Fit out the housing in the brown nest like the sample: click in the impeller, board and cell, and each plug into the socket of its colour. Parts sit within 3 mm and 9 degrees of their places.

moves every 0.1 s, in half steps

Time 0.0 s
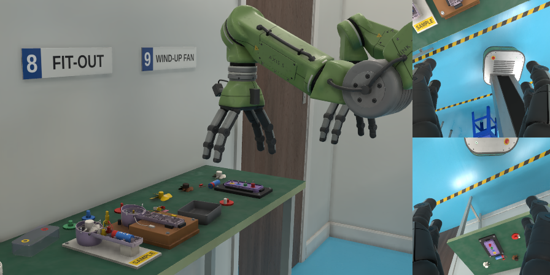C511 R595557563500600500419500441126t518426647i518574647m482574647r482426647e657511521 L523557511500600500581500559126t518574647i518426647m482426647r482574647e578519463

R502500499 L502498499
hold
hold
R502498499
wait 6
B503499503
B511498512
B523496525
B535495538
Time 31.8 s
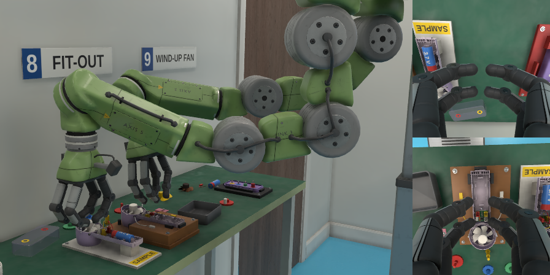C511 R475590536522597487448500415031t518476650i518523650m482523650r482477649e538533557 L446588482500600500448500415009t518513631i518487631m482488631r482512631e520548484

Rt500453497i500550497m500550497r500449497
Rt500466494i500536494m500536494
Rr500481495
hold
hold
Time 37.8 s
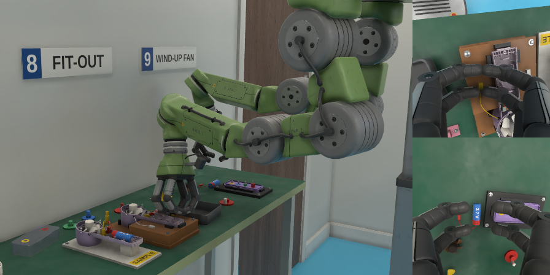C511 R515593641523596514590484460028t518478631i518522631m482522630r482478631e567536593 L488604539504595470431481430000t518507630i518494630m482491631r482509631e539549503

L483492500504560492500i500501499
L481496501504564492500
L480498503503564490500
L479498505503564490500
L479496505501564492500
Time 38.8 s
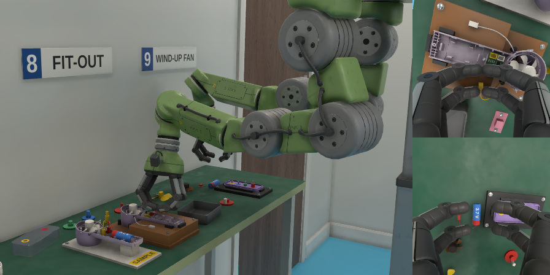C511 R515593641523596514590484460028t518478631i518522631m482522630r482478631e567536593 L477603542489596475405498531000t518507630i518494630m482491631r482509631e538546503

L492506503498528497500
L496504501499516498500
hold
L502500499t500498499i500503498m500506497r500494497
Lt500496497i500506496m500509495r500491495
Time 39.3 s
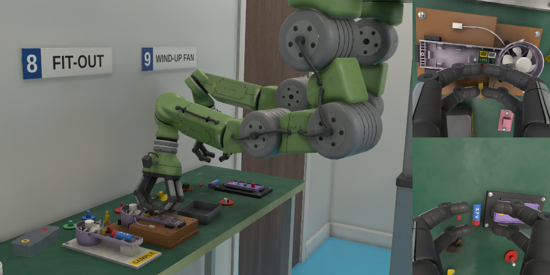C511 R515593641523596514590484460028t518478631i518522631m482522630r482478631e567536593 L475604543488596476410500544000t518507630i518494630m482491631r482509631e538546503

Li500507496m500510494r500490494
hold
Lt500499499i500503498m500507496r500493496
Lt500503500i500497500m500501498r500499498
Lt500505501i500493501m500497499r500503499
Lt500505502m500496500r500504500
Lt500503501r500504500
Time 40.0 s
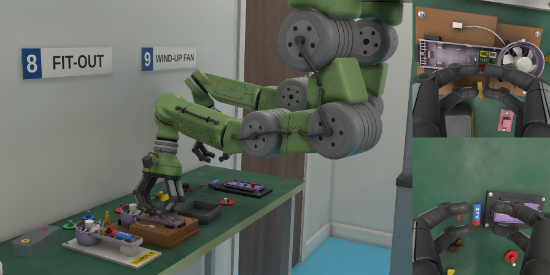C511 R515593641523596514590484460028t518478631i518522631m482522630r482478631e567536593 L475604543488596476410500544006t518511630i518489630m482488630r482511630e538546503

Lt500502501i500498501
L502496499r500501500
L502490499t500502501
L502480499t500501500
L502474499
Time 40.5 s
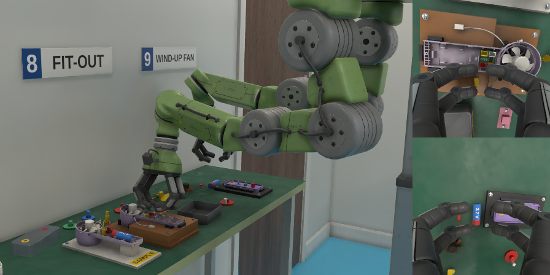C511 R515593641523596514590484460028t518478631i518522631m482522630r482478631e567536593 L476602543488596476410500544009t518513631i518488631m482487631r482513630e538545503

L502468499
L500468497
L500478497
L502492499
hold
hold
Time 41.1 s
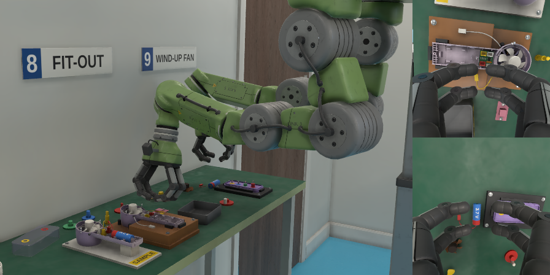C511 R515593641523596514590484460028t518478631i518522631m482522630r482478631e567536593 L475596543488596476410500544009t518513631i518488631m482487631r482513630e538542504

R502502499 L498486494500494500500
R502508499e498500501 L492472486503484500500e490500503
R502516499e498510501 L475462466506466498500
R502520499 L460462445509448496500
R502522499 L445472426512438496500
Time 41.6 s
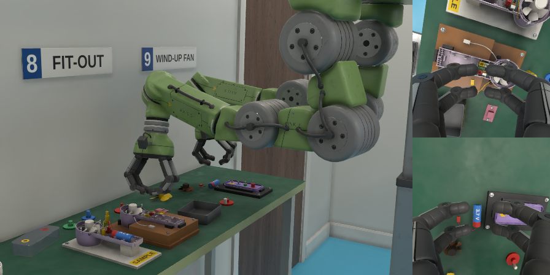C511 R515596641523596514590484460028t518478631i518522631m482522630r482478631e567537593 L471590537494597477403500523009t518513631i518488631m482487631r482513630e534541503

R502524499 L438484416512436499500
R503524498 L436494410511436502500
R503522498 L436494410511434502500
R502518499 L437494412512434503500
R500512500 L437492412512436506500
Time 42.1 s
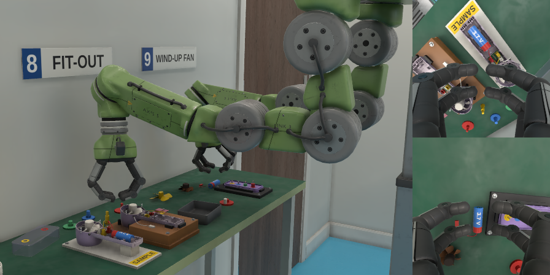C511 R515602640523596514590484460028t518478631i518522631m482522630r482478631e567541593 L455588515505599489406501466009t518513631i518488631m482487631r482513630e523541497

L437492412510436507500
L437492412509434508500
L439494414507434510500
L444494417507438510500
L461502444505458506500
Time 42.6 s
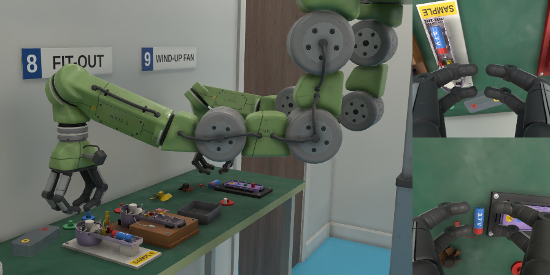C511 R514603640523596514590484460028t518478631i518522631m482522630r482478631e567541593 L438587493502600499440501420009t518513631i518488631m482487631r482513630e512544488

L481510471501480504500
L497510492500494503500
hold
hold
hold
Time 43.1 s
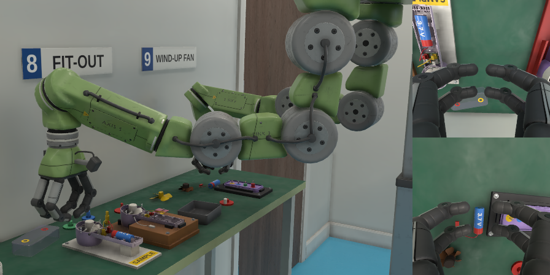C511 R515603641523596514590484460028t518478631i518522631m482522630r482478631e567541593 L436588489500600501448500414009t518513631i518488631m482487631r482513630e510546486

hold
hold
L503496500
hold
hold
hold
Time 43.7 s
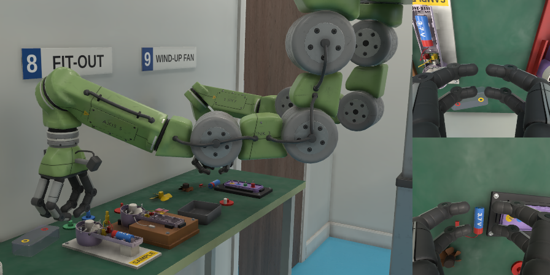C511 R514603640523596514590484460028t518478631i518522631m482522630r482478631e567541593 L436588490500600500448500415009t518513631i518488631m482487631r482513630e510546486

R502514496500508500500
R502528493500516500500
R502532493500514500500 L503498500
R503526498500508500500
R503522498
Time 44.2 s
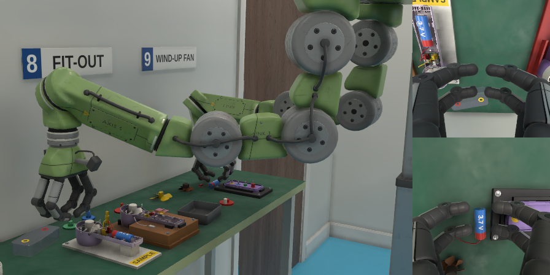C511 R515609639525596512586484452028t518478631i518522631m482522630r482478631e566544593 L436588490500600500448500415009t518513631i518488631m482487631r482513630e510546486

R503520500
R503514500
hold
hold
Rm500499501
R504504499501500502500t500503499i500497500m500498500r500503500
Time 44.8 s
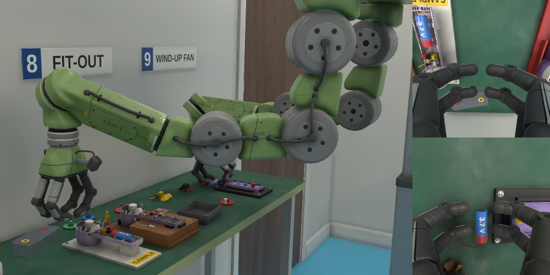C511 R514611639525596512586484452028t518478631i518522631m482523630r482478631e566545593 L436588490500600500448500415009t518513631i518488631m482487631r482513630e510546487

Rt500505499i500495500m500495500r500505500
Rt500505500
Ri500495500r500505500
Rt500502500i500495500m500495500r500505500
Rt500502500i500495500r500505500
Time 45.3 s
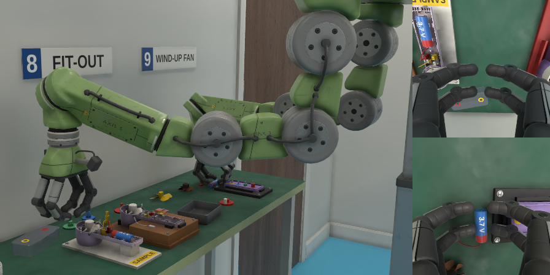C511 R514611639524596512586484452015t518484631i518515631m482519630r482485631e566545593 L436588489500600500448500415009t518513631i518488631m482487631r482513630e510546487

Rt500503500i500495500m500495500r500505500
Rt500503500i500495500m500496501r500501500
Rt500503500i500495500m500501501r500499500
Rt500504500i500495500
Rt500504500i500495500
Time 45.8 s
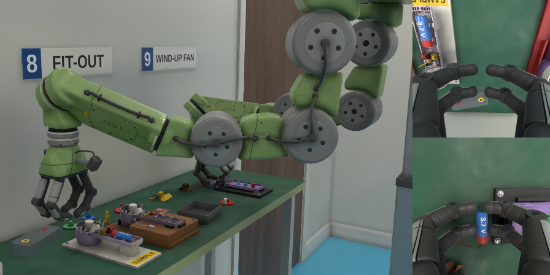C511 R515611639524596512586485452003t518489631i518508631m482516630r482486631e566546593 L436588489500600500448500415009t518513631i518488631m482487631r482513630e510546486

Rt500504500i500495500
Rt500504500
Rt500504500i500498500
Rt500504500
Rt500500499i500497498m500499500r500502499
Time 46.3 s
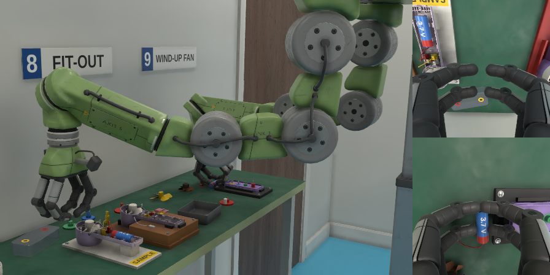C511 R514611639524596512586485452000t518493632i518506632m482516630r482486631e566546593 L436588490500600500448500415009t518513631i518488631m482487631r482513630e510546486

R503500500t500501498i500495497m500498499r500504498
R503496500
R503486500m500497500r500504499
R503462500i500496498
R503436500
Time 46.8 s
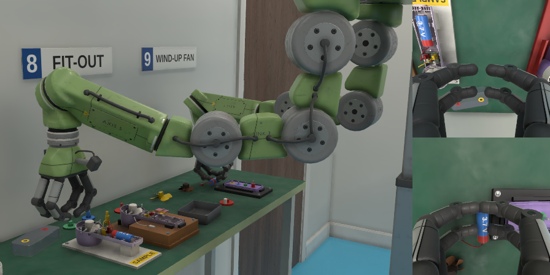C511 R515607639524596513586485452000t518492631i518504631m482516631r482488631e567544593 L436588490500600500448500415009t518513631i518488631m482487631r482513630e510546486

R503420498m500497499
R503414498
R501414492499504498500
R499420481499510498500e492458499
R494448445500524500500i500497498e494476485
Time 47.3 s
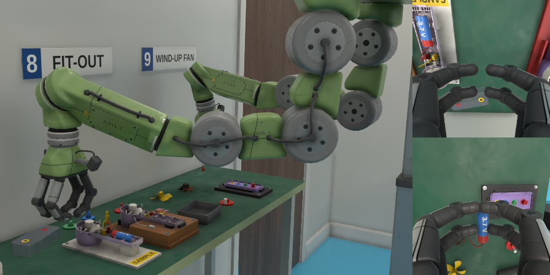C511 R514586636524596511584485448000t518492631i518504631m482516631r482488631e567534592 L436588490500600500448500415009t518513631i518488631m482487631r482513630e510546486

R488476410501540502500
R487494388500550500500
R484498385500552500500
R484500385500552500500t500501498
R484500385498552501500
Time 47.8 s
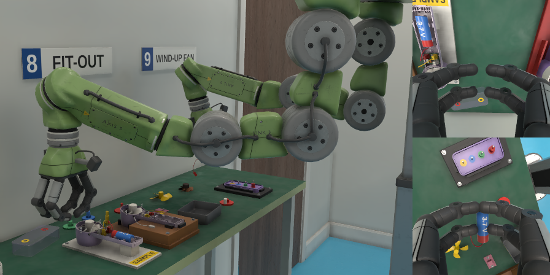C511 R510584608526596502554487417000t518491630i518504630m482516631r482488631e567533584 L436588489500600500448500415009t518513631i518488631m482487631r482513630e510545487

R486502386498552501500t500501499
R486500386500552500500
R486500386500550500500
R483498386500550500500
R481500387500550500500
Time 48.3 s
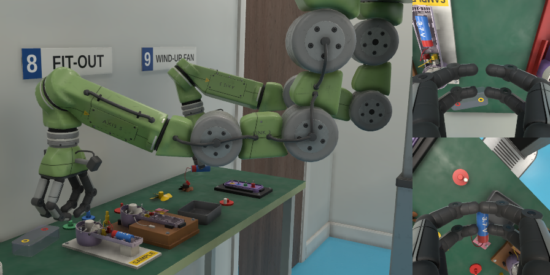C511 R505584578524597492513488402000t518491630i518504630m482516631r482488631e567533575 L436588489500600500448500415009t518513631i518488631m482487631r482513630e510545487

R481500387500552500500
R481498387500550503500
R481498387500550503500e492518469
R481498387500550500500e488514467 Le498498501
R480500388500550500500
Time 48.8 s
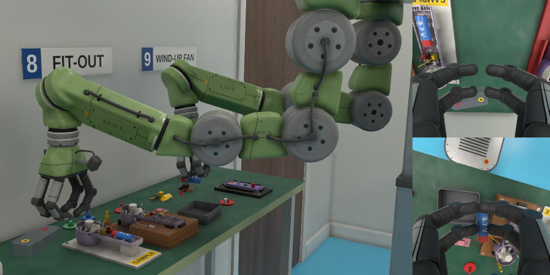C511 R500584549519597484470490405000t518491630i518504630m482516631r482488631e565537567 L436588490500600500448500415009t518513631i518488631m482487631r482513630e510545487

R480506395498546501500i500498498e486520468
R482512411498540501500
R490518446498526501500
R497520480i500498499
R502512499
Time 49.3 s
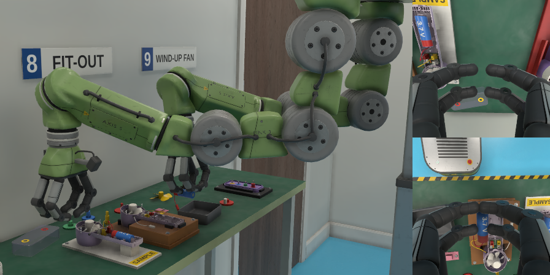C511 R496588533514597480448490415000t518491630i518504630m482516631r482488631e562542561 L436588489500600500448500415009t518513631i518488631m482487631r482513630e511545487

R502504503
hold
hold
hold
hold
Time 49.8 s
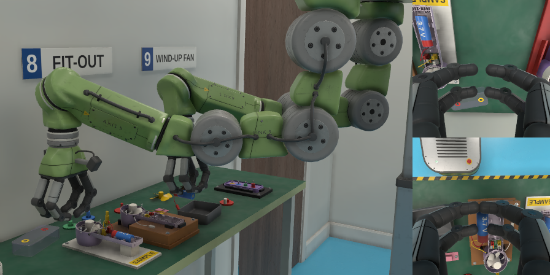C511 R496589533514597479448490415000t518491630i518504630m482516631r482488631e562543561 L436588489500600500448500415009t518513631i518488631m482487631r482513630e511545487

hold
R502498503
hold
R504498502
hold
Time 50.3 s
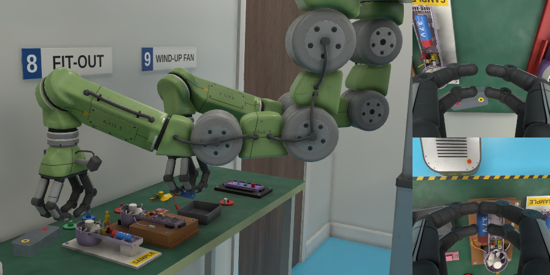C511 R496588534514597479448489415000t518491630i518504630m482516631r482488631e562543561 L436588490500600500448500415009t518513631i518488631m482487631r482513630e511545487

hold
hold
hold
hold
hold
R501504502
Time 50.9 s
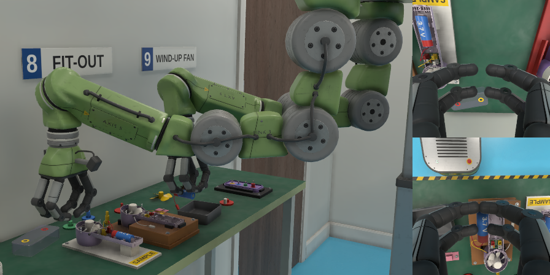C511 R497588534514597479448489415000t518491630i518504630m482516631r482488631e562543561 L436588490500600500448500415009t518513631i518488631m482487631r482513630e511545487

R500508500
R497516500
R494520499500498500500
R488522497
R482522493
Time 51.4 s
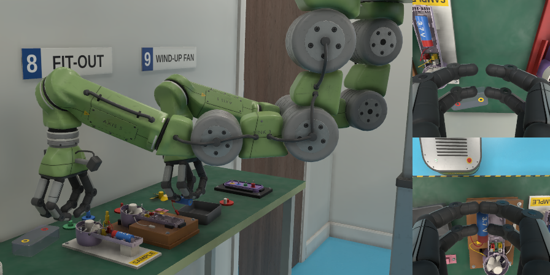C511 R495593534515597480449490415000t518491630i518504630m482516631r482488631e560545561 L436588490500600500448500415009t518513631i518488631m482487631r482513630e511545487

R478520491
R478520491
R479516488
R480514490
R481512491
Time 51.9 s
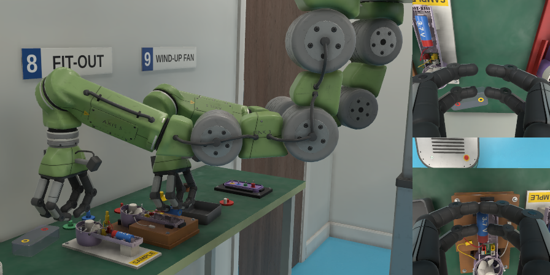C511 R488598531515597480449490414000t518491630i518504630m482516631r482488631e555546559 L436588490500600500448500415009t518513631i518488631m482487631r482513630e511545487

R484512492
R491510494
R499508498
R503504500
R503504500
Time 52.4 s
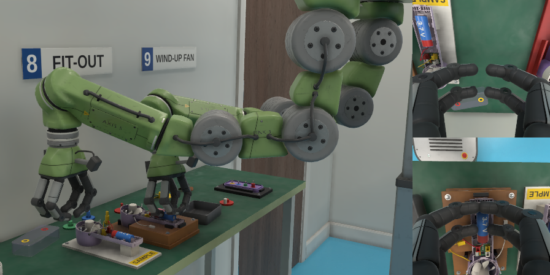C511 R486601529514597480449490415000t518491630i518504630m482516631r482488631e552546558 L436588490500600500448500415009t518513631i518488631m482487631r482513630e511545487

hold
Ri500497499
hold
hold
hold
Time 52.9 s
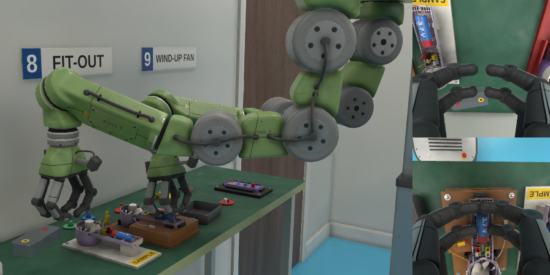C511 R486601529514597480449490415000t518491630i518504630m482516630r482487630e552546558 L436588490500600500448500415009t518513631i518488631m482487631r482513630e511545487

hold
Rt500500499i500499499m500498499r500502499
Rt500496500i500506500m500500499r500499500
Rt500491500i500514500m500502500r500495500
Rt500490501i500515500m500503500r500494500
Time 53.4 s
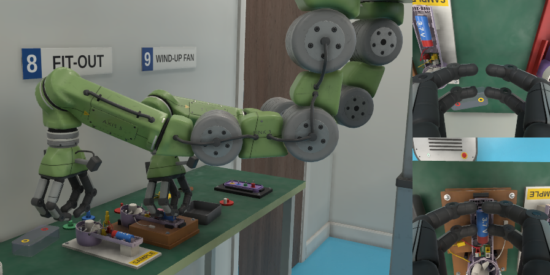C511 R486601529514597480449490415010t518485630i518512630m482517630r482485630e552546558 L436588489500600500448500415009t518513631i518488631m482487631r482513630e511545487

Rt500493500m500504501r500494500
Rt500497500
Rm500501500
Ri500500501
R503496500503500500500
R503492500509500498500i500499500
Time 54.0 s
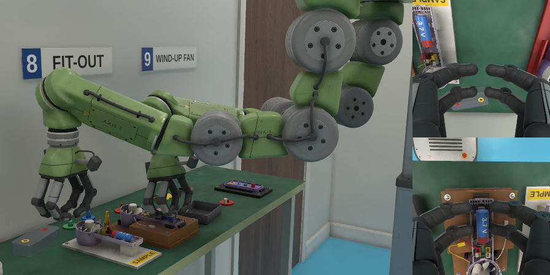C511 R486601529515597480449490415023t518480630i518520631m482519630r482481630e552546558 L436588490500600500448500415009t518513631i518488631m482487631r482513630e511545487

R502488499513500498500
R503486498516500498500
R502488499513500498500
hold
hold
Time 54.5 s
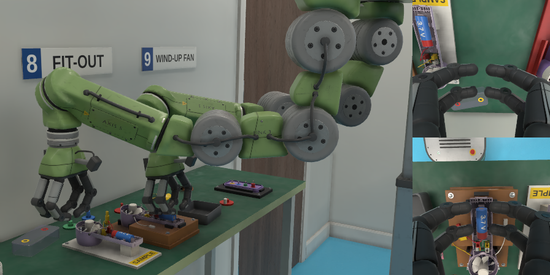C511 R486599529516598491449500414023t518480631i518519630m482519630r482480630e550542555 L436588489500600500448500415009t518513631i518488631m482487631r482513630e511545487

hold
hold
Rt500503500i500497500m500498500r500502500
Rt500505500i500495500m500495500r500505500
hold
Rt500504500i500495500m500495500r500505500
